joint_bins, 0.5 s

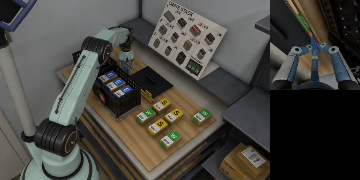R joints -32 56 56 -3 64 -88, 559 353 102, -1 0 -100, -51 86 0, 1, tips 0 -8 146, 10 6 147, -6 3 146. Torso joints 312. Base. Camera -100 -584 1091, 43 55 -71, 79 -61 0

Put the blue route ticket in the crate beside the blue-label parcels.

125 88 148 128 149 130 0 128 128 128 128 128 128 128 128 128 128 128 128 128
